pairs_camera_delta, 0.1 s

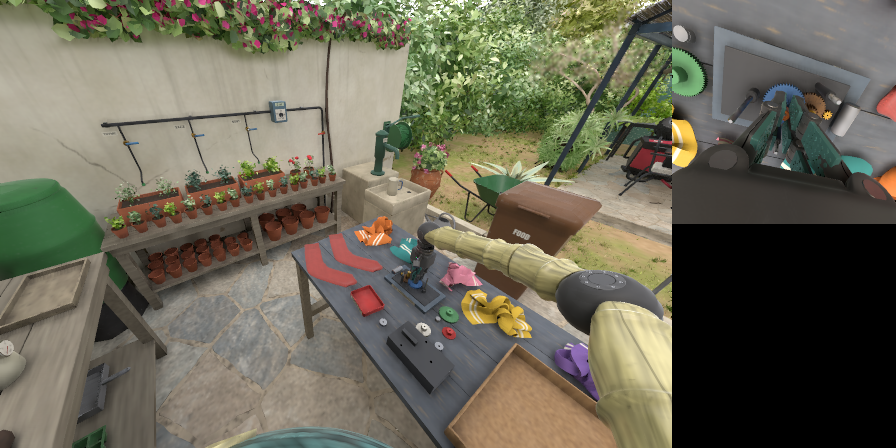R 349 226 966, 0 83 56, -56 -46 69, 8. Base. Camera 809, 0 -83 -56

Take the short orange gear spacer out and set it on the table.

position x=+0 y=-9 z=-6 rotation rx=+0.1 ry=+0.1 rz=-0.1 grip=-8 | base forward=+0 left=+0 turn_left=+0.0
